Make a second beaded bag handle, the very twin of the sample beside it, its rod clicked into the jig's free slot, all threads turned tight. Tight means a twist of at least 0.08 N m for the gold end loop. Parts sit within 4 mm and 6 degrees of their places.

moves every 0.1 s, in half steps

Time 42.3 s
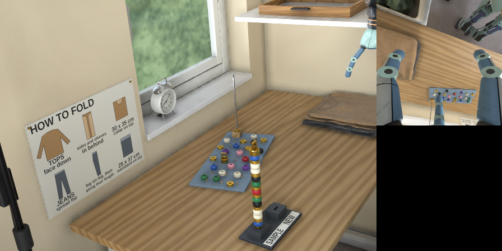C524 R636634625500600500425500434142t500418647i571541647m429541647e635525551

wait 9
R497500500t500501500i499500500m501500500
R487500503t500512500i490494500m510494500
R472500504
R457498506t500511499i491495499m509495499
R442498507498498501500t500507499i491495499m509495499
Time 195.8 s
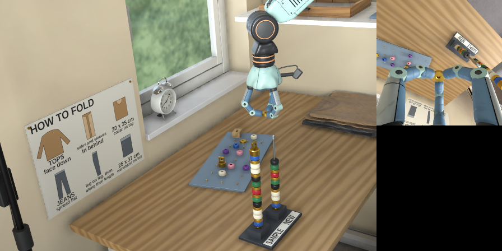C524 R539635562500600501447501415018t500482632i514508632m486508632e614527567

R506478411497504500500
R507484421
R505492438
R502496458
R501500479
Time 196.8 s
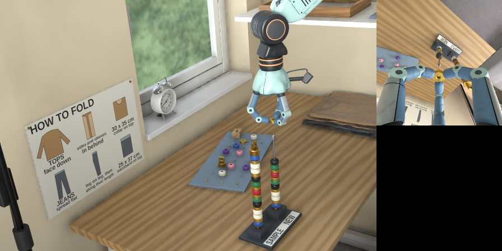C524 R541632542500600500445500416018t500482632i514508632m486508632e615527562

R499542498
R499540498
R500526500
R500518500
R500514500
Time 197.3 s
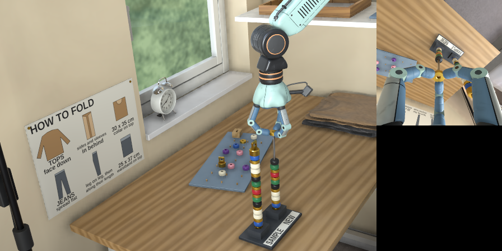C524 R541641542500600500445500416018t500482632i514508632m486508632e611529561

R500514500
R500516500
R500522500
R500528500
R500534500
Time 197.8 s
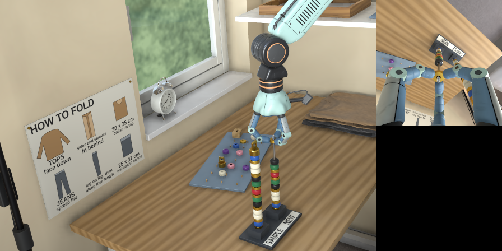C524 R541647542500600500445500416018t500482632i514508632m486508632e608531560

R500538500
R500534500
R500524500
R500512500
hold
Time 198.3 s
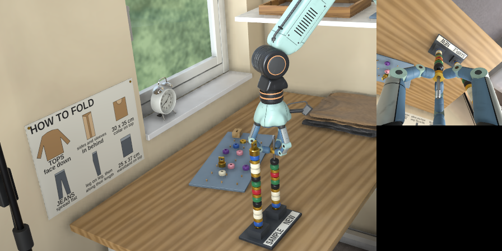C524 R540653542500600500445500416018t500482632i514508632m486508632e604533559

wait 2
R501498502t500502499i498498499m502498499
R501494502t500500501i499500500m501500500
R503482500t500498500i502501500m498501500
R503468500t500496500i504502500m496502500
R501450502t500493500i507503499m493504499
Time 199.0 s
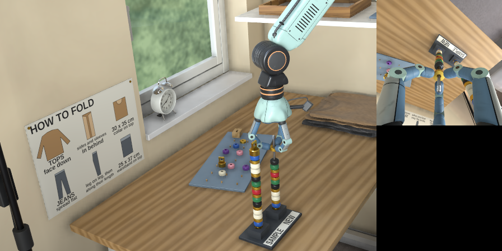C524 R541649542500600500445500416022t500480632i516509632m484509632e606531560

R499434506t500495500i506503500
R499422518m496502500
R500418538
R499436567
R498464591
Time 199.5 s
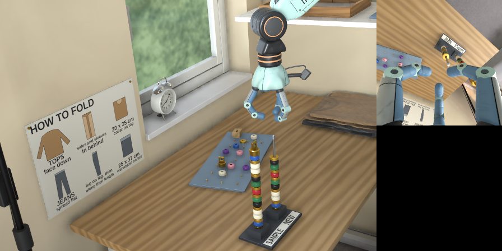C524 R541630551500600499445499416034t500475632i522512632m478512632e617526564

R496492602502502499500
R498510604
R499524602
R499532602
R499538602
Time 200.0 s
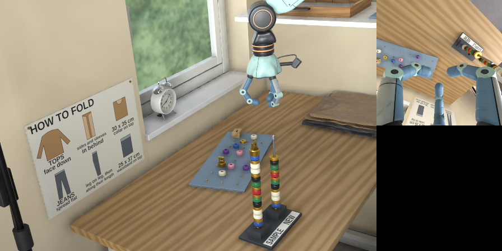C524 R541633579500600499445500417034t500475632i522512632m478512632e616527572

R498542601
R498544598
R497548596
R499552595
R497552594
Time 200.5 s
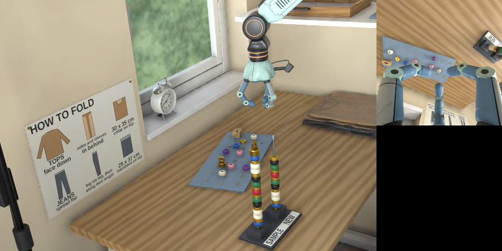C524 R541645606500600499445500417034t500475632i522512632m478512632e608533582

R499554592
R498556591
R498558591
R498560591
R498560588
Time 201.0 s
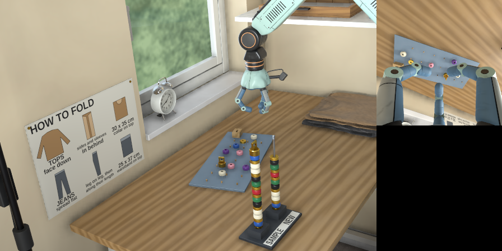C524 R541660631501600499445500417034t500475632i522512632m478512632e599544595

R498562588
R498564588
R498564585501500502500
R499566582
R499568582
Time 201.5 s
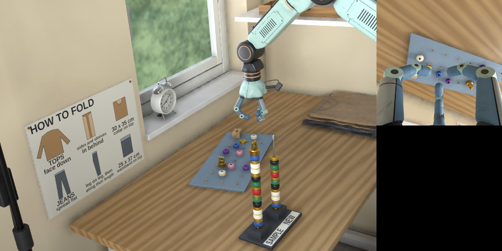C524 R541677655500600499445500417034t500475632i522512632m478512632e593560611

R499564572
R499556557
R498544537
R499534524
R499520511
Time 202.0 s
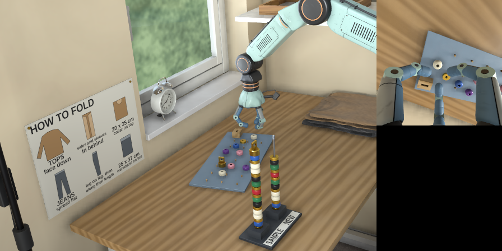C524 R541691669500600500445500417034t500475632i522512632m478512632e590575620

hold
R500500500
hold
R500502500
R500518500
R503536500
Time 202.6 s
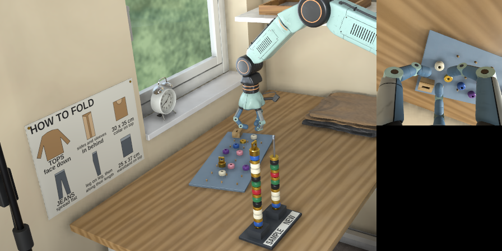C524 R541693669500600500445500417034t500475632i522512632m478512632e590577621

R503542500
R501538502
R500530500
R500522500
R500514500
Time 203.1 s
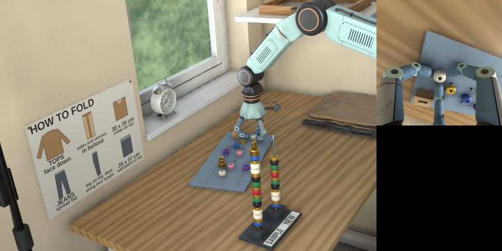C524 R541702669500600500445500417034t500475632i522512632m478512632e588583622

R500510500
hold
hold
Rt500505500i496498500m504498500
hold
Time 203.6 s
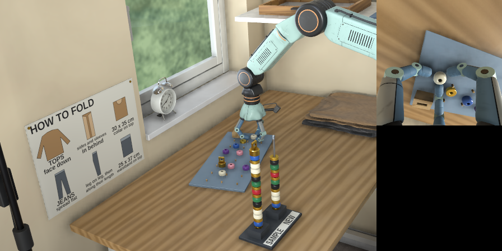C524 R541703669500600500445500417031t500477632i520512632m479511632e588584622

Rt500505500
Rt500503500i496498500m504498500
Rt500503501i496498501m504498501
hold
Rt500503500i496498500m504498500
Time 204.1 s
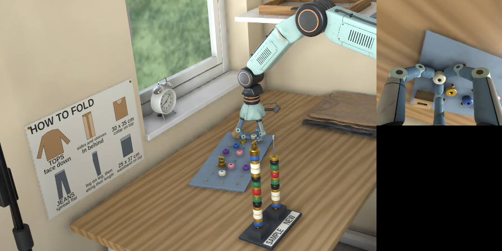C524 R541703669500600500445500417020t500482633i516509633m484509633e588584622

Rt500499500i499500500m501500500
Rt500501498i497498498m503498498
Rt500503497i494497496m506497496
R500500500
R500492500
R500474497t500503499
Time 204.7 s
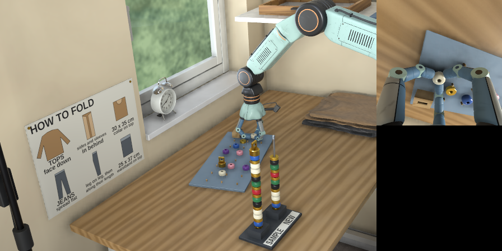C524 R541703669500600500445500417019t500482631i515508632m485508632e588583622

R500456490
R500440474
R501428456
R502422438
R501424423
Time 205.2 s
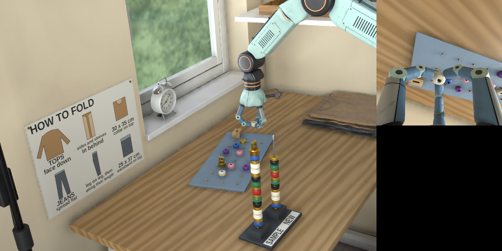C524 R541684658499600501445500417019t500482632i515508632m485508632e591567615

R501430418
R502434415
R501438410
R501440408
R501442408
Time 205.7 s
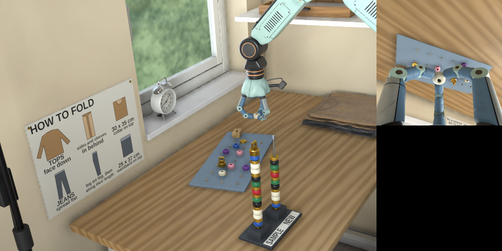C524 R541667634499600501445500417019t500482632i515508632m485508632e597548599

R501444408
R501446405
R502448402
R500450400
R500452403
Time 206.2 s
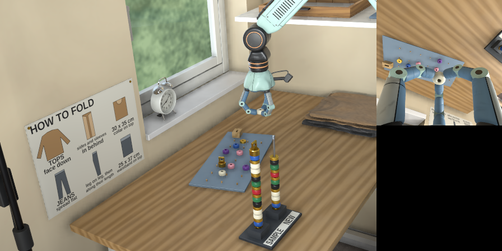C524 R541652608500600501445500417019t500482632i515508632m485508632e604536585

R500454400
R500456400
R500456400
R500458400
R499462399
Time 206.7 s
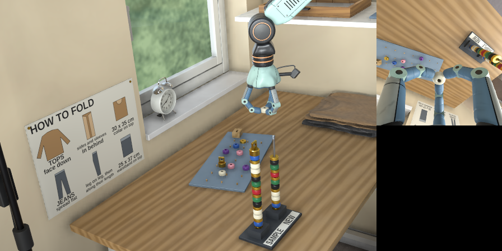C524 R541640580500600501445500417019t500482632i515508632m485508632e612529573

R501464398
R500466396
R500470396
R500476400
R499482412
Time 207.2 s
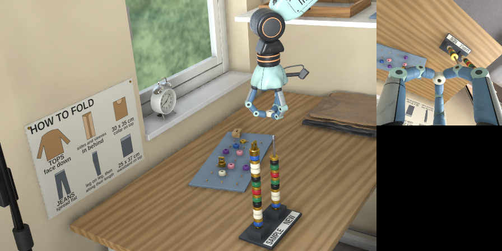C524 R541632553500600501445500417019t500482632i515508632m485508632e616526565

R500490426
R499496444
R498498466
hold
R500500497
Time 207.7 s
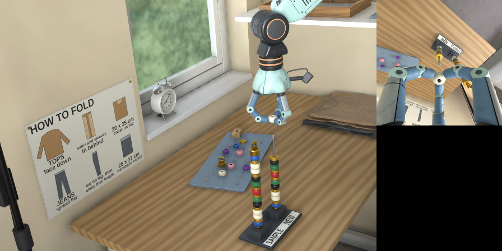C524 R541631542500600500445500417019t500482632i515508632m485508632e615527562

hold
hold
R500526500
R498550501
R497546500
R499526498
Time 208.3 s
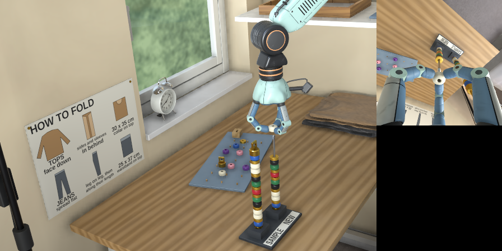C524 R541638542500600500445500417019t500482632i515508632m485508632e611529561

R500516500
R501514502
R500516500
R500518500
R500522500
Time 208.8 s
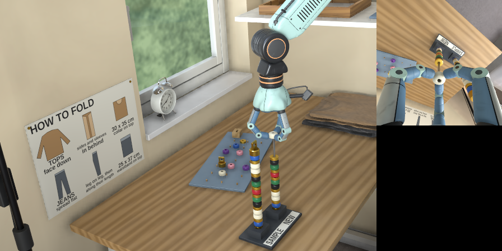C524 R541643542500600500445500417019t500482632i515508632m485508632e609530561

R500530500
R500538500
R500540500
R500534500m505496497
R500526500
